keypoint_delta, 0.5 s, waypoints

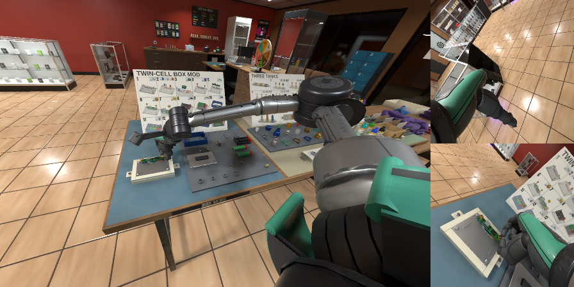R -155 364 399, -4 100 4, -61 -6 79, 0, tips 16 37 106, 19 55 108, 6 44 72, -10 41 65, -22 40 58. L -543 102 -3, 0 100 0, 95 0 -31, 96, tips 15 12 123, 21 -106 124, 4 -106 125, -13 -107 122, -28 -104 102. Base. Head -40 30. Camera 400, 5 59 81, 100 -9 0

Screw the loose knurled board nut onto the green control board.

R498500497503501497498501504t494498500i506503500m500500499r500500499l500500500 L499500499 B500500500
